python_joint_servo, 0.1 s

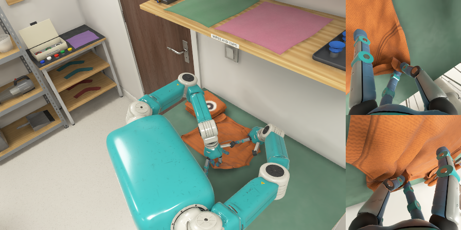R joints 82 4 -82 43 119 -43 -52, 529 162 838, 2 68 -73, 2 73 68, 0, tips 0 -6 125, 78 0 121, 0 6 128, -77 0 121. L joints 73 43 -79 134 -111 78 37, 291 88 856, 5 -17 -98, 36 -92 18, 0, tips 0 1 124, 83 0 119, 0 -11 127, -75 0 122. Torso joints 412. Base. Camera -73 -570 1895, 22 70 -68, 90 -42 -14
right.servo_j([1.428, 0.073, -1.430, 0.755, 2.079, -0.747, -0.903])
right.gripper.move(0.000)
right.move_thumb(0.000, -0.006, 0.125)
right.move_index(0.078, 0.000, 0.121)
right.move_middle(0.000, 0.006, 0.128)
right.move_ring(-0.077, 0.000, 0.121)
left.servo_j([1.281, 0.757, -1.377, 2.342, -1.930, 1.368, 0.652])
left.gripper.move(0.000)
left.move_thumb(0.000, 0.001, 0.124)
left.move_index(0.083, 0.000, 0.119)
left.move_middle(0.000, -0.011, 0.127)
left.move_ring(-0.075, 0.000, 0.122)
torso.move(0.412)
base.move(0.000, 0.000, 0.000)

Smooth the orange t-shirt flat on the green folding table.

right.servo_j([1.440, 0.109, -1.439, 0.816, 2.062, -0.713, -0.843])
right.move_thumb(0.000, 0.020, 0.107)
right.move_index(0.076, 0.000, 0.122)
right.move_middle(0.000, -0.033, 0.100)
right.move_ring(-0.076, 0.000, 0.122)
left.servo_j([1.275, 0.757, -1.377, 2.348, -1.941, 1.363, 0.658])
left.move_thumb(0.000, -0.022, 0.107)
left.move_index(0.085, 0.000, 0.117)
left.move_middle(0.000, 0.025, 0.098)
